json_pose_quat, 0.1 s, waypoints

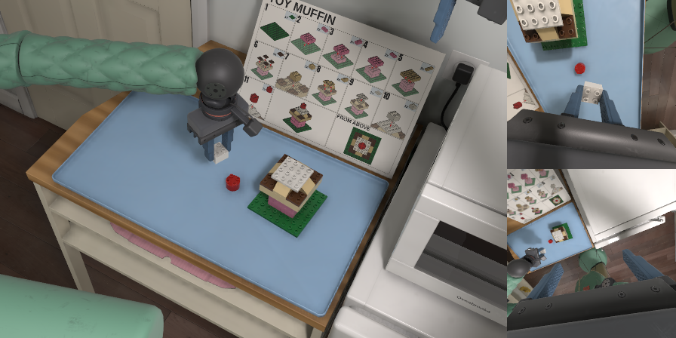R 519 -430 581, 0 0 -100, -48 -88 0, 110. L 634 -63 150, 0 1 -100, -72 69 1, 31. Camera -105 -216 1079, 60 6 -79, 17 -98 5
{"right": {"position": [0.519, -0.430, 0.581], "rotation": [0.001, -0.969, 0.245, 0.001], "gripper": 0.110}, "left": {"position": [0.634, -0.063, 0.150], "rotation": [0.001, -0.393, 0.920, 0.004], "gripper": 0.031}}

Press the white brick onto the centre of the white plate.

{"right": {"position": [0.519, -0.429, 0.581], "rotation": [0.001, -0.970, 0.243, 0.002]}, "left": {"position": [0.634, -0.128, 0.150], "rotation": [-0.002, -0.454, 0.891, 0.000], "gripper": 0.019}}
